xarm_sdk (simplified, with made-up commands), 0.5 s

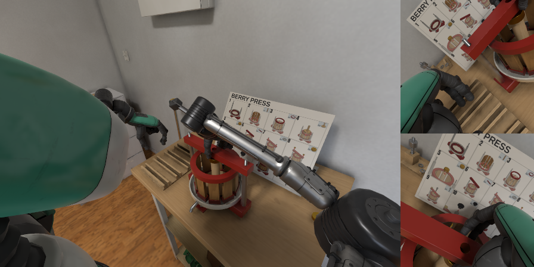R 535 5 208, 4 19 -98, 96 -28 -1, 42, tips 15 18 125, 24 74 126, 6 75 126, -10 41 58, -22 41 52. L 496 230 202, 1 1 -100, -85 53 0, 44, tips 15 -17 124, 24 -77 126, 6 -77 125, -10 -40 65, -22 -39 59. Base. Camera 119 -205 580, 71 44 -54, 47 -88 -10
right.set_servo_cartesian([534.6, 5.0, 208.1, -179.5, -11.0, 73.9])
right.set_gripper_position(371)
right.move_thumb(15.1, 17.6, 124.8)
right.move_index(23.6, 74.3, 125.7)
right.move_middle(6.3, 74.7, 125.7)
right.move_ring(-9.7, 41.2, 57.5)
right.move_little(-21.8, 40.8, 52.0)
left.set_servo_cartesian([495.8, 230.1, 202.3, -179.8, 0.5, -122.0])
left.set_gripper_position(391)
left.move_thumb(15.3, -17.4, 124.4)
left.move_index(24.1, -76.6, 125.9)
left.move_middle(5.8, -76.6, 125.3)
left.move_ring(-9.6, -40.1, 65.5)
left.move_little(-21.6, -39.2, 59.0)
base.move(0.0, 0.0, 0.0)

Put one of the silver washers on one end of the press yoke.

right.set_servo_cartesian([535.1, 4.2, 227.0, -179.5, -11.0, 73.9])
right.set_gripper_position(393)
right.move_thumb(15.1, 16.9, 124.8)
right.move_index(23.6, 75.5, 125.6)
right.move_middle(6.3, 77.1, 125.7)
right.move_ring(-9.7, 40.2, 64.5)
right.move_little(-21.6, 39.0, 58.5)
left.set_servo_cartesian([495.9, 230.0, 202.6, -179.8, 0.5, -122.0])
left.set_gripper_position(392)
left.move_thumb(15.2, -17.6, 124.4)
left.move_index(24.1, -77.3, 125.9)
left.move_middle(5.8, -77.3, 125.2)
left.move_ring(-9.6, -40.1, 65.6)
left.move_little(-21.3, -39.4, 58.7)
base.move(0.0, 0.1, 0.0)
